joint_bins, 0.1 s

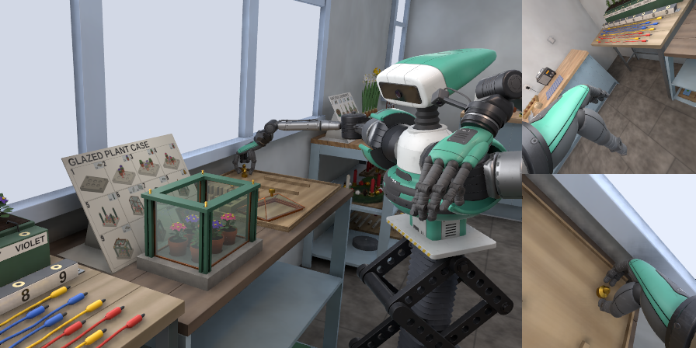R joints 115 96 -113 69 88 -47 4, 431 -724 34, -1 0 -100, 87 -49 0, 34, tips 15 22 125, 24 71 125, 7 71 125, -10 40 66, -21 39 60. L joints 78 130 -37 123 105 -79 28, 299 484 302, 0 1 -100, -91 -42 0, 96, tips 15 12 123, 21 -106 124, 4 -106 125, -13 -107 122, -28 -104 102. Torso joints 221. Base. Camera 753 1175 550, -19 -94 -26, -98 19 5

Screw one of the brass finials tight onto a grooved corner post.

127 128 127 127 129 129 128 91 128 128 128 128 128 128 128 128 128 128 128 128 128 128 128 128 128 128 128 128 128 128 255 128 128 128 128 128 128 128 128 128 128 128 128 128 128 128 128 128 128 128
